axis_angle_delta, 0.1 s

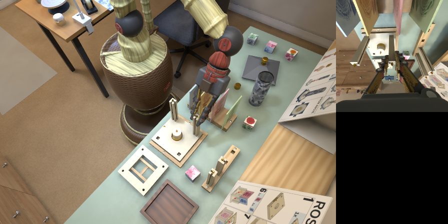R 538 -240 156, -4 -48 -88, 100 -9 0, 19. Camera 723 -582 848, -35 38 -86, 82 57 -9

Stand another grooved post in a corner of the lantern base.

position: 0.0 0.0 -0.1; rotation: 0.96 0.27 0.00 0.5; gripper: 3.6
